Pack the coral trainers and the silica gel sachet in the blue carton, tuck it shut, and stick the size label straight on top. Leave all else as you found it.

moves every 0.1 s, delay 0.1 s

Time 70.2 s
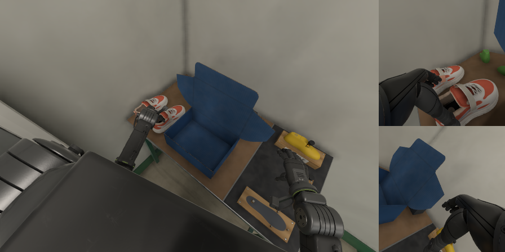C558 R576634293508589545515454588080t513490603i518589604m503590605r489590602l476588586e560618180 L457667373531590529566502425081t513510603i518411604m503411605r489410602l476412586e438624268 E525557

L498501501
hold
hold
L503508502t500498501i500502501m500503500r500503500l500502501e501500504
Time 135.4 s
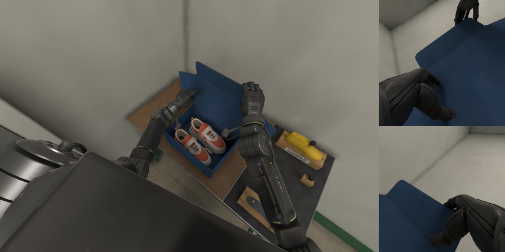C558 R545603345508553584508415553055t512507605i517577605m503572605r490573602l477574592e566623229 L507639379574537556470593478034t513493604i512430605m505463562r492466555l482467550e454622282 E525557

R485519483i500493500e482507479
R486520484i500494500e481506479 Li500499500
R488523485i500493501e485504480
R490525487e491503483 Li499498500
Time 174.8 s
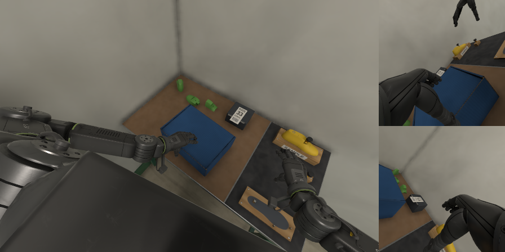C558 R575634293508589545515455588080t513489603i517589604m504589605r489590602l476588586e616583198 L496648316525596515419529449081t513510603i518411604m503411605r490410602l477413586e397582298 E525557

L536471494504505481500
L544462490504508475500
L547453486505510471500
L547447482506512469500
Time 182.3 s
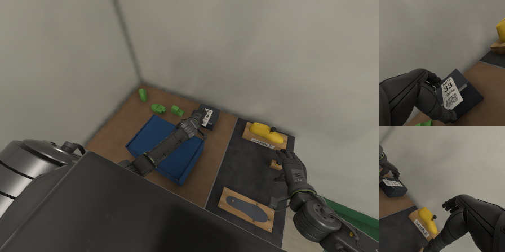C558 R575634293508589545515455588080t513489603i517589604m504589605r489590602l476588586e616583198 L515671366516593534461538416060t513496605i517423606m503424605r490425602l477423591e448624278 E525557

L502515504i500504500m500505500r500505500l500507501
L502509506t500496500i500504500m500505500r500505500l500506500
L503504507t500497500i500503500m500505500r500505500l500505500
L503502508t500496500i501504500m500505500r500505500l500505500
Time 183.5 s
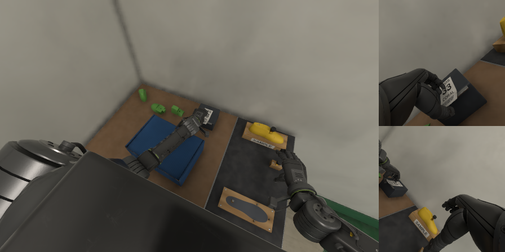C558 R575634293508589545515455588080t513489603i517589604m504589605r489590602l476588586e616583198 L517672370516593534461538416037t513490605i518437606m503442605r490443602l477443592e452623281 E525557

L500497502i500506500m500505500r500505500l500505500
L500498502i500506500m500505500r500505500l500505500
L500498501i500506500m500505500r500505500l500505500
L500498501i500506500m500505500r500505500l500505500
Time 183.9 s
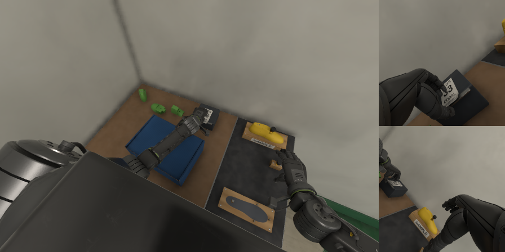C558 R575634293508589545515455588080t513489603i517589604m504589605r489590602l476588586e616583198 L517671371516593534461538416030t513490605i518446606m503449605r490449602l477450592e452622282 E525557

L500498501i500506500m500505500r500505500l500505500
Li500506500m500505500r500505500l500505500
Li500507500m500505500r500505500
Li500507500m500505500r500504500
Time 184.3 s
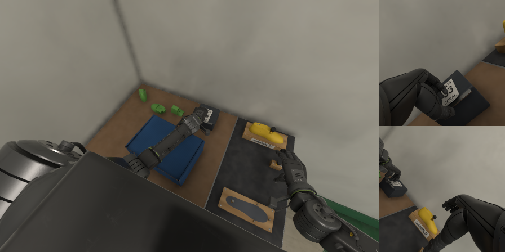C558 R575634293508589545515455588080t513489603i517589604m504589605r489590602l476588586e616583198 L517671372516593534461538416024t513490605i518452606m503454605r490455602l477455592e453622282 E525557

Lt500490499i500503498m500501499
Lt501483498i499506497m500502498
Lt500490500i500502500m500501500
Lt500493500
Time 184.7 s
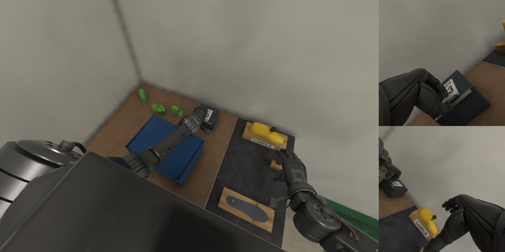C558 R575634293508589545515455588080t513489603i517589604m504589605r489590602l476588586e616583198 L517671372516593534461538416009t513479604i517459604m503458604r490458602l477456592e453622282 E525557

Lt499495501
Lt500494500
Lt500494500
Lt500493500
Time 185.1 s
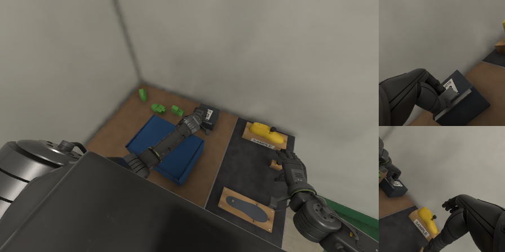C558 R575634293508589545515455588080t513489603i517589604m504589605r489590602l476588586e616583198 L517671372516593534461538416001t513472604i518459605m503458605r490458602l477456592e453622282 E525557

hold
Lt500494500
Lt500496498i500502499m500502499r500504499l500503500
Lt501491496i499505498m500504498r500503499l500504500
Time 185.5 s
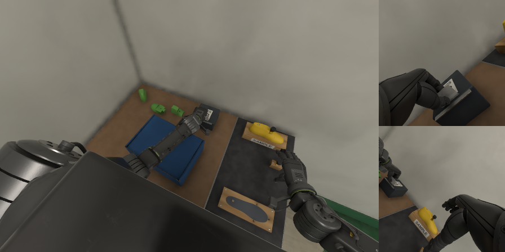C558 R575634293508589545515455588080t513489603i517589604m504589605r489590602l476588586e616583198 L517671372516593534461538416000t513469605i518458605m503458606r490457603l477456592e453622282 E525557

Lt501486494i499508497m500505497
Lt501484494r500502499
Lt501485495m501503498
Li499507497
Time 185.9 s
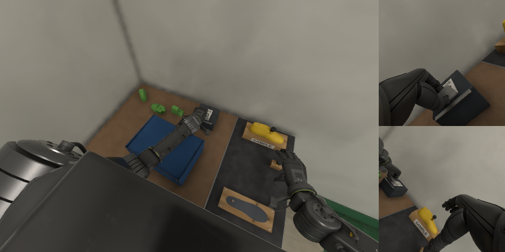C558 R575634293508589545515455588080t513489603i517589604m504589605r489590602l476588586e616583198 L517671372516593534461538416000t513468604i518460605m503459605r489459602l477460592e453622282 E525557

L499499500m501504499
L500494502r501503499
L502489505m500504498
L503483507
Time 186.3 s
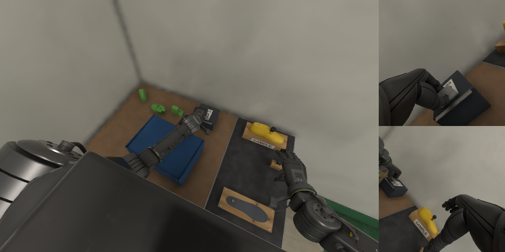C558 R575634293508589545515455588080t513489603i517589604m504589605r489590602l476588586e616583198 L518670372516593534461538416000t513468604i517460605m504460605r489459602l477460592e452622283 E525557

L504479509
L504476511
L505472512
L505470512
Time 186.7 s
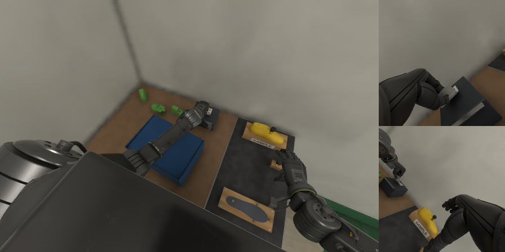C558 R575634293508589545515455588080t513489603i517589604m504589605r489590602l476588586e616583198 L519663375516593534461538416000t513468604i517459605m503460605r490461602l477460592e452621286 E525557

L505468511
L503461509
L501454505
L494451497500501500500e485494511
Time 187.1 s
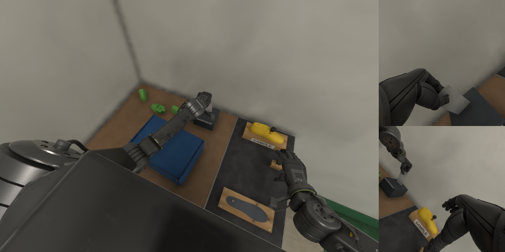C558 R575634293508589545515455588080t513489603i517589604m504589605r489590602l476588586e616583198 L521649379516593534461538416000t513468604i517459605m503460605r490461602l477460592e452618291 E525557

L485455488500502500500
L472471475500503500500
L459488464500505500500i499509497m500503499r499500500
L451498458500506500500
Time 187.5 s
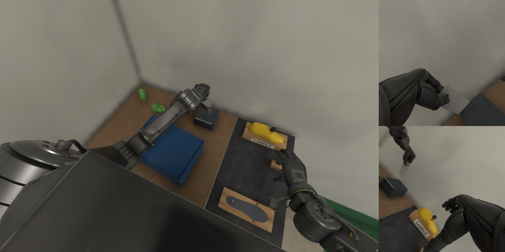C558 R575634293508589545515455588080t513489603i517589604m504589605r489590602l476588586e616583198 L515637374516593534459538417000t513468604i517459605m503460605r490461602l477460592e444618292 E525557

L449502455500506500500
L448503455499505500500
L448504456499505500500r501502500
L448504456499505500500
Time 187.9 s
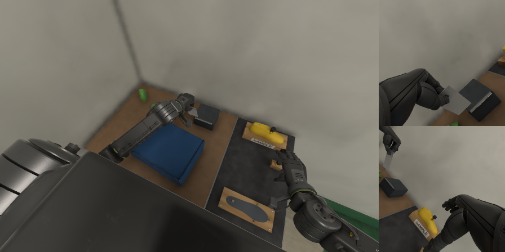C558 R575634293508589545515455588080t513489603i517589604m504589605r489590602l476588586e616583198 L496638357519593533453538420000t513468604i517460605m503460605r489461602l477460592e419615277 E525557

L448505456500505500500
L450505457500504500500
L454506460500503500500
L468504473
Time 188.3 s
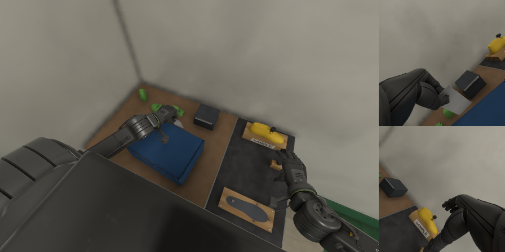C558 R575634293508589545515455588080t513489603i517589604m504589605r489590602l476588586e616583198 L481639344521593532450538422000t513468604i517460605m503460605r490461603l477460592e404608267 E525557

L484503486
hold
L499501499
hold
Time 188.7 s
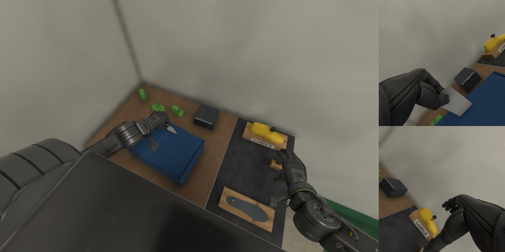C558 R575634293508589545515455588080t513489603i517589604m504589605r489590602l476588586e616583199 L475640340521593532449538423000t513468604i517460605m503460605r490461603l477460592e397602259 E525557

L499500499500501500500
L501503503500503501500
L504506506501504502500
L505508508501505502500
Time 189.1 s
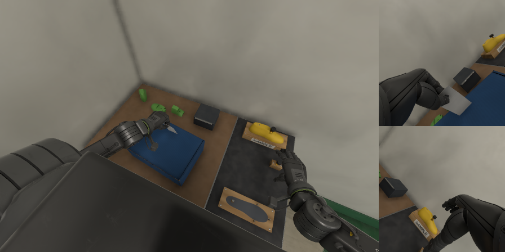C558 R575634293508589545515455588080t513489603i517589604m504589605r489590602l476588586e616583199 L476641341521593531447537424000t513468604i517460605m503460605r490461603l477460592e397602262 E525557

L504509506
L499510499
L494510490500501500500
L490509483
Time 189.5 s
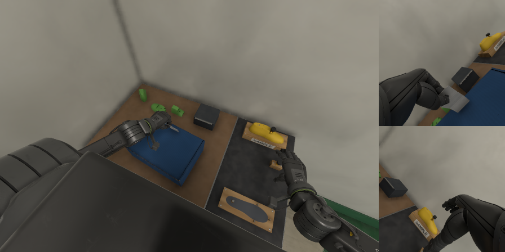C558 R575634293508589545515455588080t513489603i517589604m504589605r489590602l476588586e616583198 L476645341521593531444537426000t513468604i517460605m503460605r490461603l477460592e397601262 E525557

L488509480
L488510480
L488512480
L489514481
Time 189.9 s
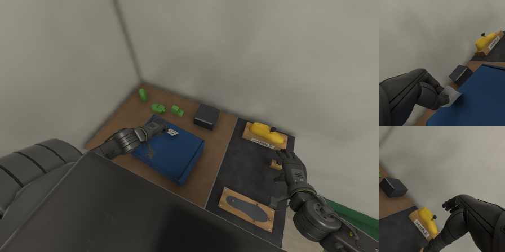C558 R575634293508589545515455588080t513489603i517589604m504589605r489590602l476588586e616583199 L472648334521593531443537426000t513468604i517460605m503460605r490461603l477460592e395600255 E525557

L489517482
L491519484
L492520487
L494520490
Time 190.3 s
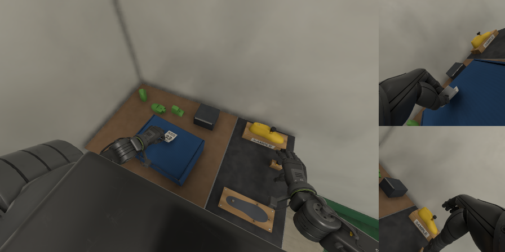C558 R575634293508589545515455588080t513489603i517589604m504589605r489590602l476588586e616583199 L469654330521593531443537426000t513468604i517460605m503460605r490461603l477460592e395600250 E525557

L496519492
L497517495
L498514496t500485494i500507497m501502499
L499509498
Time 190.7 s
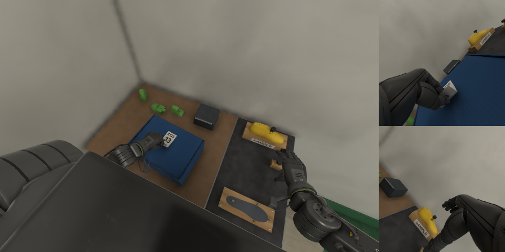C558 R575634293508589545515455588080t513489603i517589604m504589605r489590602l476588586e616583199 L468661327521593531443537426000t513468604i517460605m503460605r490461603l477460592e398601246 E525557

hold
hold
hold
Lt500489496i500504498
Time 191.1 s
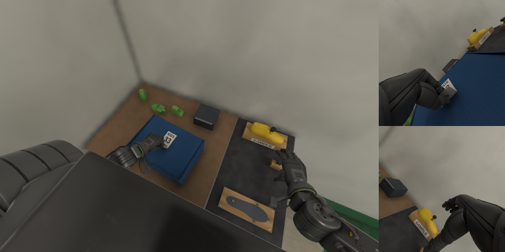C558 R575634293508589545515455588080t513489603i517589604m504589605r489590602l476588586e616583199 L467662327521593531443537426000t513468604i517460605m504460605r490461603l477460592e398602246 E525557

Lt500496499i500501500m500501500
Lt500501500i500499500m500499500r500499500
Lt500501500i500498501m500498500r500498500l500498500
Lt500502500i500498501m500497500r500497500l500497500
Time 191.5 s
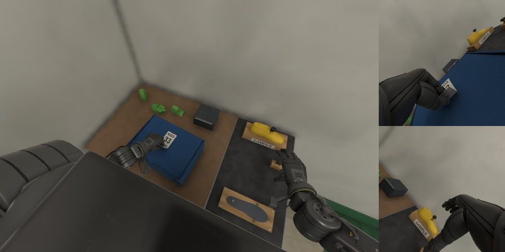C558 R575634293508589545515455588080t513489603i517589604m504589605r489590602l476588586e616583199 L467662327521593531443537426000t513470605i517460605m504460605r490461602l477460592e398602246 E525557

Lt500502500i500497501m500497500r500497500l500497500
Lt500505499i500492500m500493500r500493500l500494500
Lt500512499i500485501m500487500r500486501l500487500
Lt500515499i500485500m500486500r500484500l500486500
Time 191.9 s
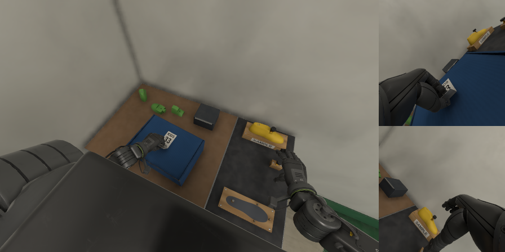C558 R575634293508589545515455588080t513489603i517589604m504589605r489590602l476588586e616583199 L467662327521593531443537426006t513473604i517455606m504454605r490456602l477455592e398602246 E525557

Lt500515499m500489500
Lt500511499r500493499l500492500
hold
L499499498t499503500
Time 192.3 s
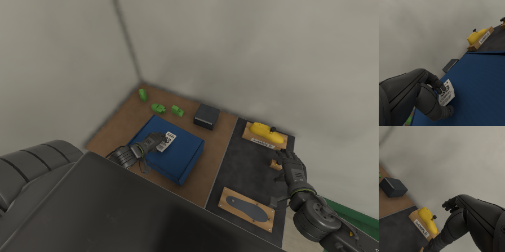C558 R575634293508589545515455588080t513489603i517589604m504589605r489590602l476588586e616583199 L467662327521593531443537426036t513490603i517442606m504441605r490441602l477440592e398602246 E525557

L496500493t499500501
L493500487t499498501
L491500482t500496501
L490499480t500495500
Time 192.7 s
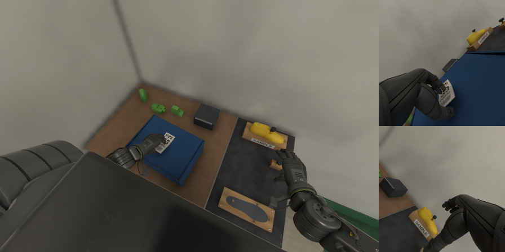C558 R575634293508589545515455588080t513489603i517589604m504589605r489590602l476588586e616583199 L466662323521593531443537426035t512489604i517442606m504441605r490441602l477439592e397600243 E525557

L490498482t500493500
L492497486t500493500
L498496496
L504497506
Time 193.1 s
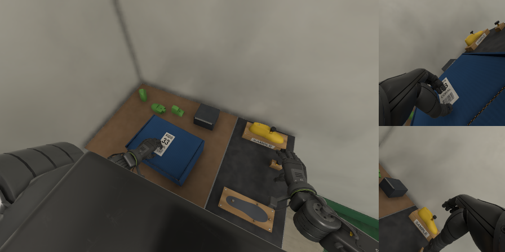C558 R575634293508589545515455588080t513489603i517589604m504589605r489590602l476588586e616583199 L463661319521593531443537426027t513481604i517442606m504441605r490441602l477439592e396597238 E525557

L508500513
L509504515
L509506514
L508507513
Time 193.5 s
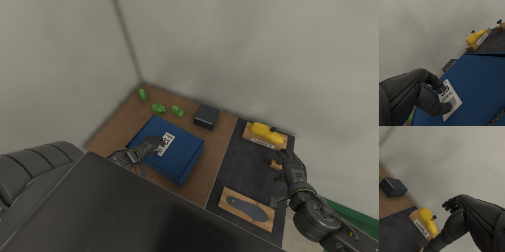C558 R575634293508589545515455588080t513489603i517589604m504589605r489590602l476588586e616583199 L466662323521593531443537426026t513480604i517442606m504441605r490441602l477439592e397599241 E525557

L509505515
L511502518
L512501522t500501501
L513501524
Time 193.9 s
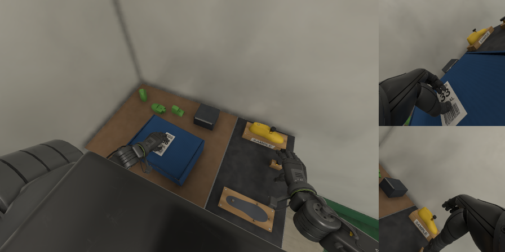C558 R575634293508589545515454588080t513489603i517589604m504589605r489590602l476588586e616583199 L470663330521593531443537426025t513479604i517442606m504441605r490441602l477439592e399604249 E525557

L514501525t500502501e507509525
L514501524e507509526
L514501524t500503501
L514501524t500503501
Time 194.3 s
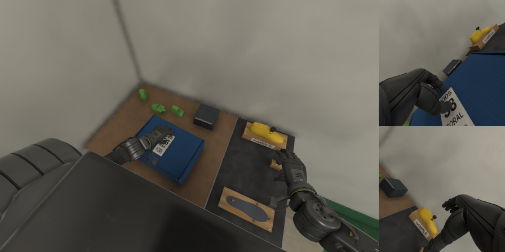C558 R575634293508589545515455588080t513489603i517589604m504589605r489590602l476588586e616583199 L474662337521593531443537426025t513479604i517442606m504441605r490441602l477439592e401606256 E525557

L514501524t499503501
L513501523
L509502516t499503500
hold
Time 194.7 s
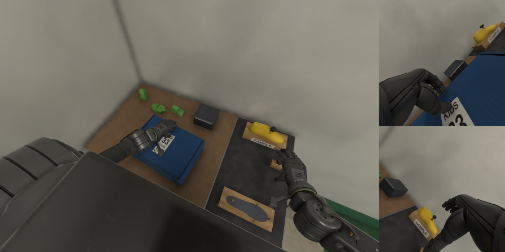C558 R575633293508589545515455588080t513489603i517589604m504589605r489590602l476588586e616583199 L479662345520593531443537426026t513480605i517442606m504441605r490441602l477439592e404608264 E525557

L501503503
hold
hold
L499491500t500507500i500494499m500494500r500494500l500494500
L497480499t500515500i500488499m500489500r500489500l501490500
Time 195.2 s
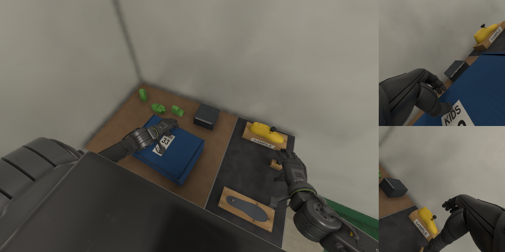C558 R575633293508589545515455588080t513489603i517589604m504589605r489590602l476588586e616583199 L479662346520593531443537426027t513481604i517442606m504441605r490441602l477439592e405609266 E525557

L490469497t500518500i500484500m500484500r500485500l500485499
L482465493t500517500i500482500m500483500r500483500l500485497
L472464491t500515499i500484500m500482500r500485500l500485495
L465465489t500512499i500485499m500485500r500487500l500488495
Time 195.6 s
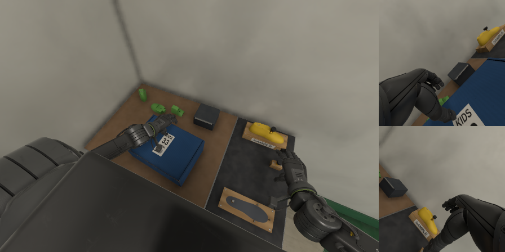C558 R575634293508589545515455588080t513489603i517589604m504589605r489590602l476588586e616583198 L475651344521593531444537426066t512501605i518422606m504423605r489423602l477422590e397601265 E525557

L461466489
L460467489r500494500
L461467488
L464468489
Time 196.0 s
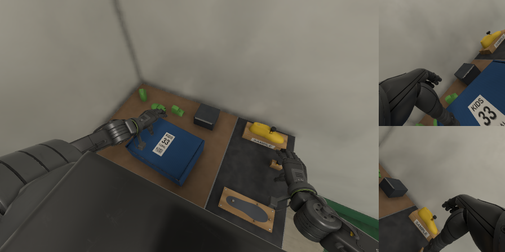C558 R575634293508589545515455588080t513489603i517589604m504589605r489590602l476588586e616583199 L463641341521593531444537426081t512510603i518411604m504411605r489412602l476413586e388589262 E525557

L475477492
hold
hold
hold
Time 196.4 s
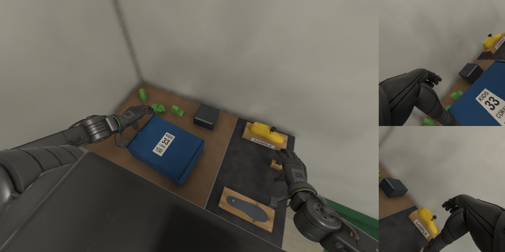C558 R575633293508589545515455588080t513489603i517589604m504589605r489590602l476588586e616583199 L454633338521593531443537426081t512510603i518411604m504411605r489410602l476412586e381577259 E525557

hold
hold
hold
L500500498
hold
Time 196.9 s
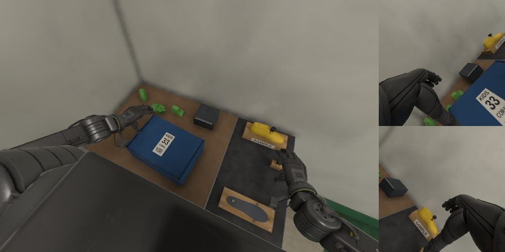C558 R575633293508589545515455588080t513489603i517589604m504589605r489590602l476588586e616583199 L454633338521593531443537426081t512510603i518411604m504411605r489410602l476412586e381577258 E525557

hold
L500499498
hold
hold
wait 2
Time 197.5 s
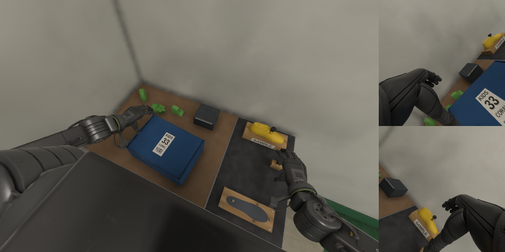C558 R575634293508589545515455588080t513489603i517589604m504589605r489590602l476588586e616583199 L454633338521593531443537426081t512510603i518411604m504411605r489410602l476412586e381577258 E525557

hold
hold
hold
hold
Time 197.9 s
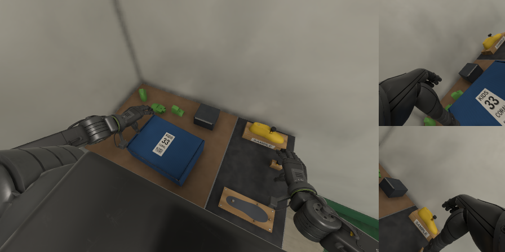C558 R575634293508589545515455588080t513489603i517589604m504589605r489590602l476588586e616583199 L454633338521593531443537426081t512510603i518411604m504411605r489410602l476412586e381577258 E525557

hold
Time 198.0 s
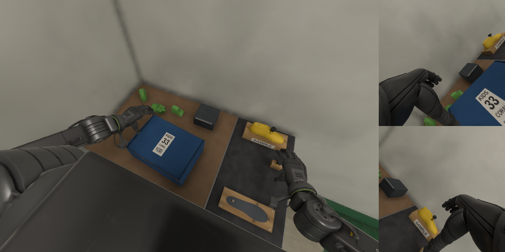C558 R575634293508589545515455588080t513489603i517589604m504589605r489590602l476588586e616583199 L454633338521593531443537426081t512510603i518411604m504411605r489410602l476412586e381577258 E525557

hold
hold
hold
hold
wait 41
done
